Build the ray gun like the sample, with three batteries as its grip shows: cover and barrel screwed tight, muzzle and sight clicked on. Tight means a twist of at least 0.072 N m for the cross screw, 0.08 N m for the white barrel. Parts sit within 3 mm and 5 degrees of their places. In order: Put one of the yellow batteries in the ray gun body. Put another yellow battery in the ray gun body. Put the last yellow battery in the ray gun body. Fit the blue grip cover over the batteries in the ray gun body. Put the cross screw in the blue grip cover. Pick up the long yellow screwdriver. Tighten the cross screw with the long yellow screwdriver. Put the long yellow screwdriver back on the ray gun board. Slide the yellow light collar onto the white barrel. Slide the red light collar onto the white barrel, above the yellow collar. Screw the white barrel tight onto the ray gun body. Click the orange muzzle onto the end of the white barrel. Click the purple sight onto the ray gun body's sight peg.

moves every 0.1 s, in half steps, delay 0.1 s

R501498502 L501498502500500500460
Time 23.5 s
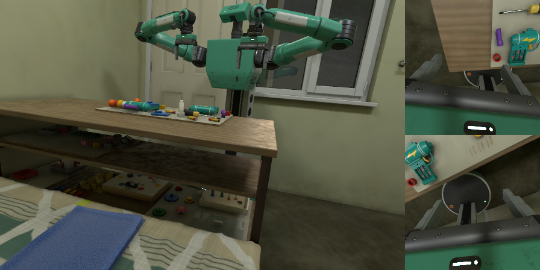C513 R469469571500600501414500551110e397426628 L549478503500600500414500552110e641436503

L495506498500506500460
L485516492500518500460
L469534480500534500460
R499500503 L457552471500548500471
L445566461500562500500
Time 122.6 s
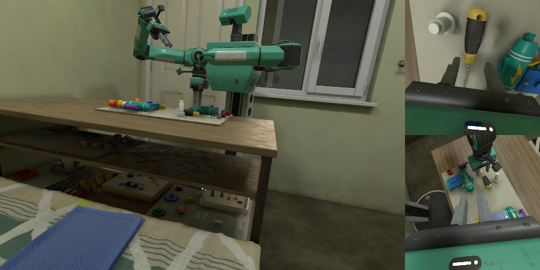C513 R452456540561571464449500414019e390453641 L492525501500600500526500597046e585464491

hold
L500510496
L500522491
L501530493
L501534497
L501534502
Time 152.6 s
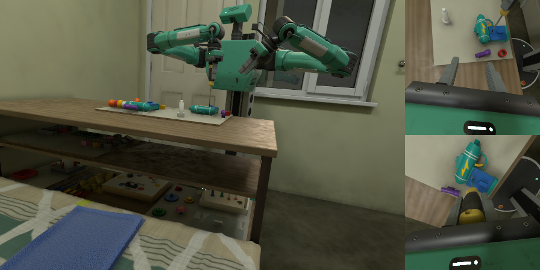C513 R507493531500600500445500584032e428449576 L538484488443574534552500586050e651465507

R499498503500394500500
R499498503500394500500e500502500
R499498503501394502500
R499498503501394502500
R499498503500394500500
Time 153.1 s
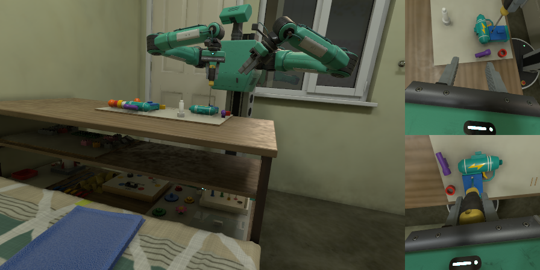C513 R507493531500600500400500502032e428451576 L538484488443574534552500586050e651465507

R499498503500392500500
R497498504500392500500
R500498504500392500500
R499498503500392500500e500500500
R499498503500394500500
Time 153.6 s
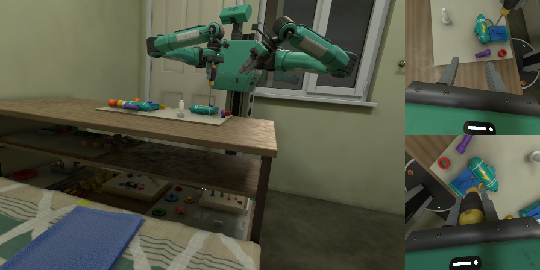C513 R507493531500600500443500418032e428453576 L538484488443574534552500586050e651465507

R499498503500394500500
R499498503500392500500
R499498503498392501500e502496499
R499498503498394501500e496468505
R499498503500394500500
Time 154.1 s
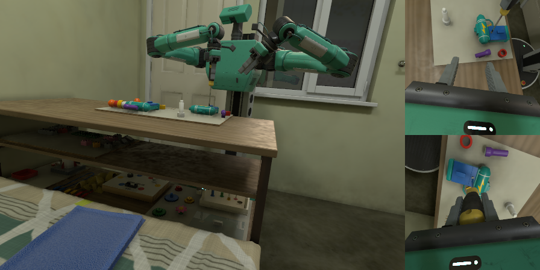C513 R507493531500600500537500407032e428451576 L538484488443574534552500586050e651465507

R499496503500394500500
R499498503500392500500e500506500
R499498503500394500500
R499498503500394500500
R499498503498400501500
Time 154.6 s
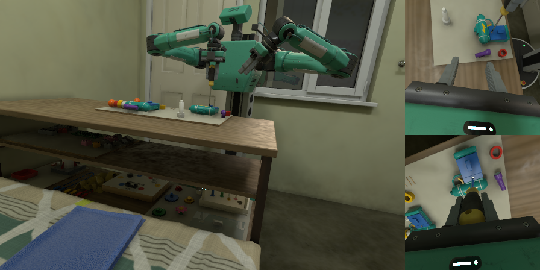C513 R507493531500600500598500479032e428452576 L538484488443574534552500586050e651466507

R499498503498436501500
R501498502500476500500
hold
hold
R499500503
R499506503
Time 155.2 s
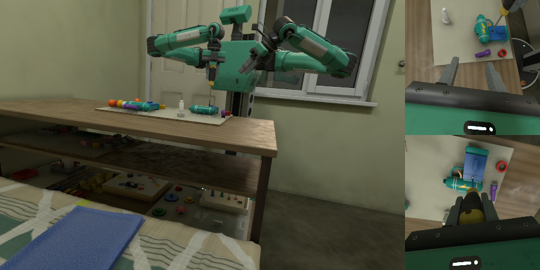C513 R507493531500600500600500507032e428453576 L538484488443574534552500586050e651466507

R499512503500506500500
R499512503500540500500
R499512503500576500500
R499510503500594500500
R499508503500598500500
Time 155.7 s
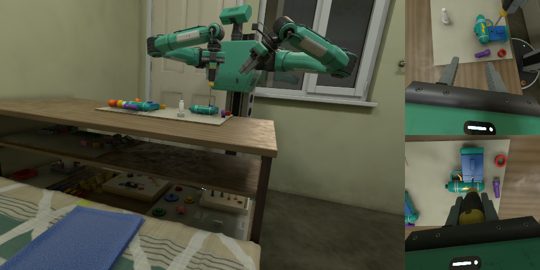C513 R507494531500600500596500471032e428453576 L538484489443574534552500586050e651466507

R497506504500598500500
R497506504500598500500
R497506504500600500500
R499506503500598500500
R499506503500598500500
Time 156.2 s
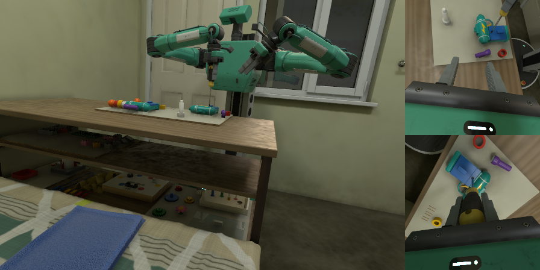C513 R507494531500600500538500407032e428453576 L538484488443574534552500586050e651466507

R499506503500600500500
R499506503500600500500
R499506503500598500500
R499506503500598500500
R499506503500598500500
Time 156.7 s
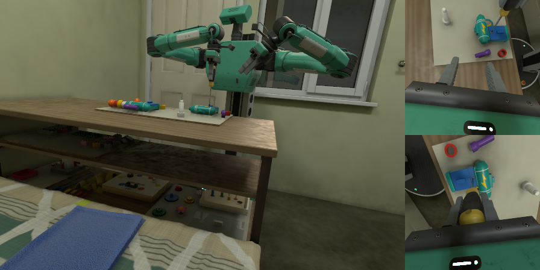C513 R507494531500600500452500412032e428453576 L538484488443574534552500586050e651466507

R497506504500600500500
R497506504500598500500
R497506504500598500500
R499506503500598500500
R499506503502598499500
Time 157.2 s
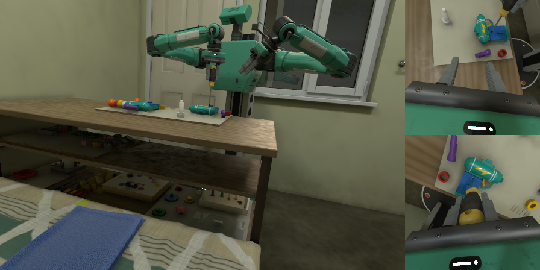C513 R507494531500600499402500483032e428452576 L538484488443574534552500586050e651466507

R499506503502598499500
R499506503500598500500
R499506503500598500500
R497506504500598500500
R497506504500598500500
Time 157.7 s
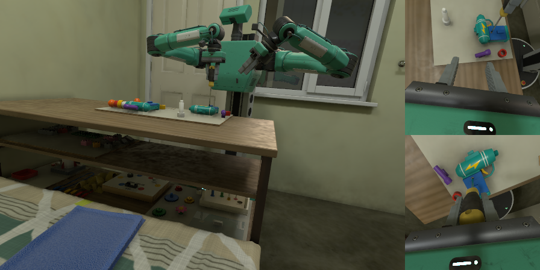C513 R507494530500600500425500566032e428452576 L538484488443574534552500586050e651466507

R497506504500598500500
R499506503500598500500
R499506503500574500500
R499506503500536500500
hold
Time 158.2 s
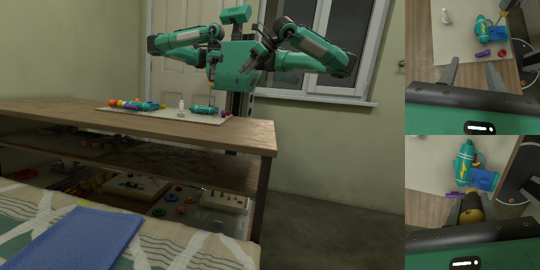C513 R507494530500600500491500600032e428451576 L538484488443574534552500586050e651466507

hold
R499494503
R499492503500492500500
R499492503500456500500
R498496505500418500500
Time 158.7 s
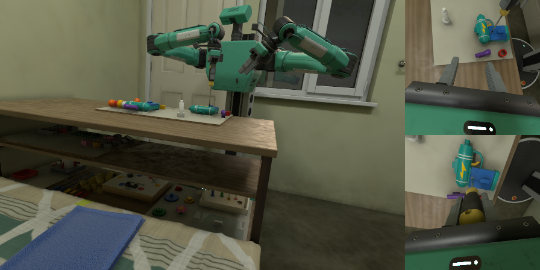C513 R507493530500600500480500598032e428451576 L538484488443574534552500586050e651466507

R498498505500398500500
R499498503500394500500
R501498502500394500500
R499498503501392502500
R499498503501394502500e500500500
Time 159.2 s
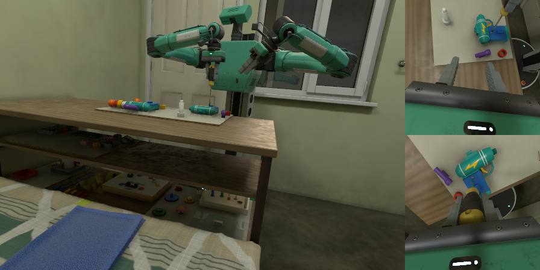C513 R507493531500600500408500539032e428454576 L538484488443574534552500586050e651466507

R499498503500394500500
R499498503500394500500e500496500
R499498503500394500500e497472504
R500498504500394500500
R499498503500392500500
